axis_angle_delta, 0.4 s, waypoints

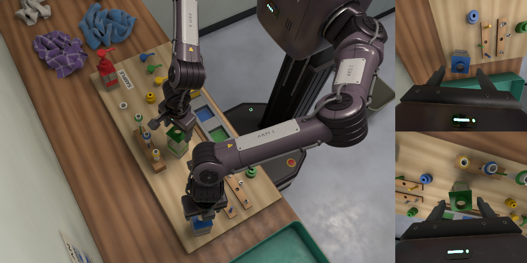R 523 75 171, 0 0 -100, 33 -94 0, 76. L 590 341 182, 0 0 -100, -97 25 0, 76. Base. Camera 770 558 1168, -26 -40 -88, -86 50 3

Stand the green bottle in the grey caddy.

right position: 0.0 0.0 -2.4; rotation: 0.06 0.96 0.26 0.4
left position: 0.1 0.0 0.1; rotation: 0.03 0.13 0.99 0.4
base: 0.0 0.0 0.0
